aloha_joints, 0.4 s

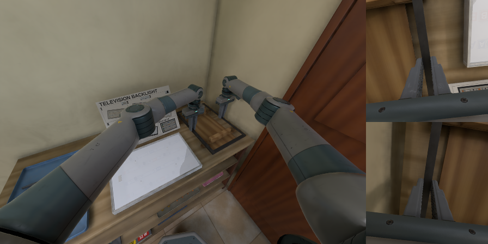R joints 80 27 -77 37 -102 88 -14, 805 -390 48, 0 0 -100, -38 92 0, 16. L joints 82 -15 -88 37 82 -86 -105, 707 -153 48, 0 0 -100, -38 92 0, 16. Torso joints 677. Base. Camera 142 -14 610, 74 -10 -66, -14 -99 0
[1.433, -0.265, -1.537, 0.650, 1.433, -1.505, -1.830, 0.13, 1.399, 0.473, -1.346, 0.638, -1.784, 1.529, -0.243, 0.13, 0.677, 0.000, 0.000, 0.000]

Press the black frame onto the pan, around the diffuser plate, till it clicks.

[1.505, -0.222, -1.544, 0.814, 1.494, -1.553, -1.710, 0.00, 1.441, 0.574, -1.337, 0.834, -1.766, 1.612, -0.154, 0.00, 0.676, 0.000, 0.000, 0.000]
